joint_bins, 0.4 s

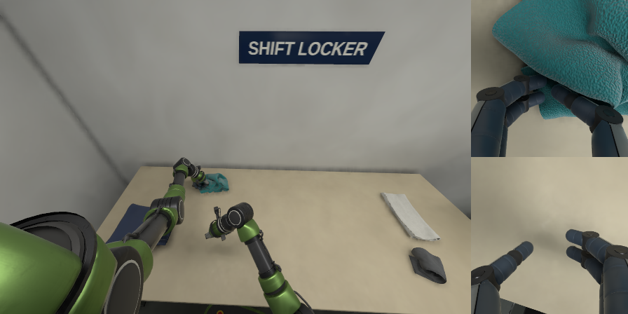R joints -44 9 106 39 -93 102, 386 172 932, 19 17 -97, 60 -80 -2, 40, tips 0 -29 146, 12 28 147, -12 28 147. L joints 24 41 39 41 -83 72, 679 407 822, 12 2 -99, 25 -97 1, 6, tips 0 11 142, 12 -12 144, -12 -12 144. Torso joints 657. Base. Head 15 42. Camera 115 24 1670, 72 19 -67, 26 -97 0

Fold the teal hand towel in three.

128 128 128 128 128 128 80 128 128 128 128 128 128 128 128 128 128 128 126 128 129 127 0 128 128 129 128 128 129 128 128 129 128 128 128 128 128 128
